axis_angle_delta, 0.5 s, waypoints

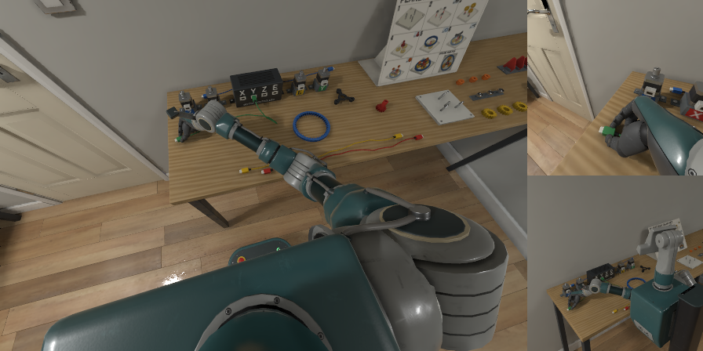R 600 170 14, -10 59 -80, 99 16 0, 3, tips 16 33 124, 17 59 126, 7 43 68, -10 40 61, -21 40 55. Base. Camera 112 -18 563, 40 -11 -91, -27 -96 0

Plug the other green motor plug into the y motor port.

position: 0.1 -0.4 3.2; rotation: 0.00 0.12 -0.99 1.9; gripper: 0.0; thumb: 0.1 1.4 -0.4; index: 0.1 -1.3 -0.5; middle: 0.0 0.1 -0.5; ring: 0.0 0.1 -0.4; little: 0.0 0.2 -0.3
base: 0.0 0.0 0.0
